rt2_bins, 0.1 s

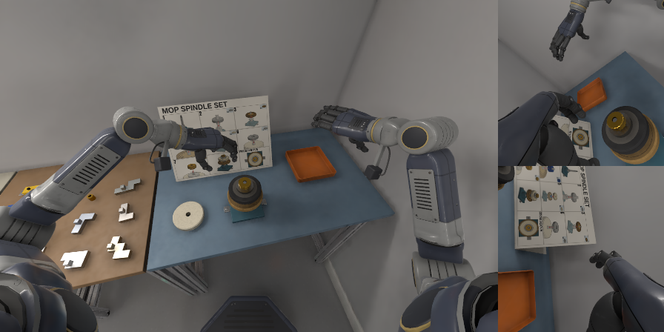R 562 -277 261, 59 -20 -78, 54 82 19, 96, tips 15 -36 106, 21 130 107, 4 130 108, -13 131 104, -31 125 83. L 478 82 235, 13 -22 -97, -35 90 -25, 61, tips 15 -9 125, 24 -85 126, 6 -85 125, -10 -40 66, -21 -39 59. Base. Head 0 49. Camera 112 0 637, 66 0 -75, 0 -100 0

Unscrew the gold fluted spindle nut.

0 128 128 128 128 128 128 0 128 128 128 128 128 128 128 128 128 128 128 128 128 128 128 125 114 123 140 134 118 107 128 128 128 128 129 127 128 130 128 128 128 128 128 128 128 128 128 128 128 128
